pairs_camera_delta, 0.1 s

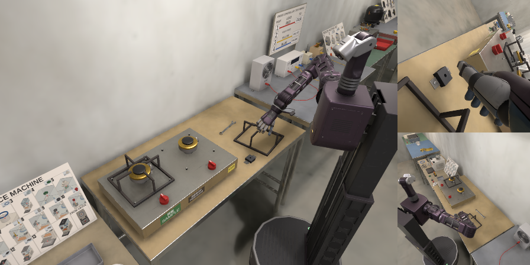R 358 -13 1510, -23 64 73, -64 46 -61, 0, tips 54 80 67, 19 68 88, 4 71 93, -11 66 89, -26 58 76. Base. Camera 1030, 0 -79 -61

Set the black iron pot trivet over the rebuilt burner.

position x=+41 y=-3 z=+26 rotation rx=+1.4 ry=-1.8 rz=-0.1 thumb thumb_x=+1 thumb_y=+0 thumb_z=+0 middle middle_x=+0 middle_y=+0 middle_z=+0 ring ring_x=+0 ring_y=+0 ring_z=+0 little little_x=+0 little_y=+0 little_z=+0 | base forward=+0 left=+0 turn_left=+0.0
